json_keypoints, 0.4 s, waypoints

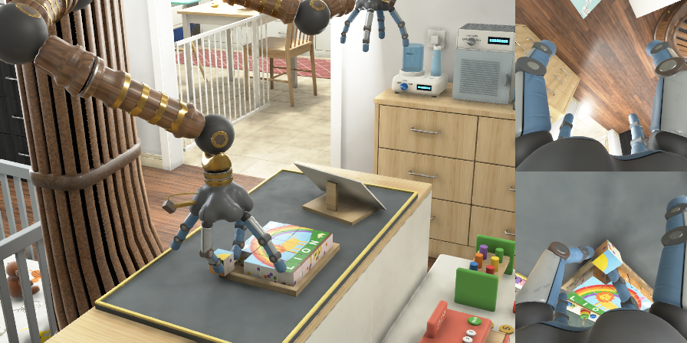R 565 -449 60, 4 0 -100, 11 99 0, 42, tips 0 -31 179, 134 0 167, -1 30 178, -131 0 168. L 574 755 290, 0 0 -100, 0 -100 0, 195, tips 0 110 179, 110 0 179, 0 -110 179, -110 0 179. Base. Camera 1180 -1656 801, -38 85 -37, 92 39 -4
{"right": {"points": [560.8, -448.9, 179.5, 561.9, -479.8, 59.5, 568.9, -418.0, 59.8], "thumb": [0.0, -31.4, 179.1], "index": [134.4, 0.0, 167.0], "middle": [-0.5, 30.4, 178.3], "ring": [-131.4, 0.1, 168.1]}, "left": {"points": [574.6, 754.4, 409.9, 574.3, 646.9, 289.7, 574.4, 862.3, 290.0], "thumb": [0.0, 109.7, 178.9], "index": [109.8, 0.0, 178.8], "middle": [0.0, -109.8, 178.8], "ring": [-109.8, 0.0, 178.8]}, "base": [0.0, 0.0, 0.000]}

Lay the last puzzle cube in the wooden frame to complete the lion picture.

{"right": {"points": [559.1, -448.1, 180.9, 559.1, -482.5, 61.0, 566.7, -415.3, 60.9], "thumb": [0.0, -31.9, 179.1], "index": [134.1, 0.0, 167.1], "middle": [-0.1, 35.4, 178.8], "ring": [-131.5, 0.1, 168.1]}, "left": {"points": [574.8, 754.6, 409.8, 574.4, 647.0, 289.7, 574.5, 862.4, 289.9]}, "base": [0.0, 0.1, 0.000]}
